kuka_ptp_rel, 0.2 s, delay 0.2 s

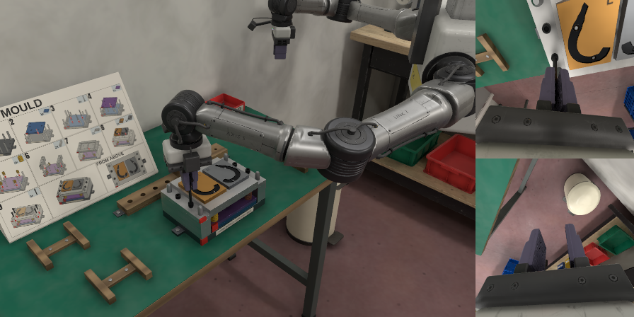R joints 86 44 -75 103 90 -102 43, 521 -217 187, 0 0 -100, 27 -96 0, 31. L joints 82 54 -70 59 78 -100 -53, 607 529 155, -1 1 -100, -84 -54 0, 6. Torso joints 266. Base. Camera 321 1276 754, 19 -81 -56, -97 -23 1

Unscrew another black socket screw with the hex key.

R: PTP_REL {A1 -0.08, A2 0.04, A3 -0.04, A4 0.05, A5 -0.07, A6 0.08, A7 -0.01}
L: PTP_REL {A1 0.34, A2 0.05, A3 -0.85, A4 -0.18, A5 0.65, A6 0.27, A7 23.82}
L: GRIP(0.1)
SET_torso({t1 0.9})
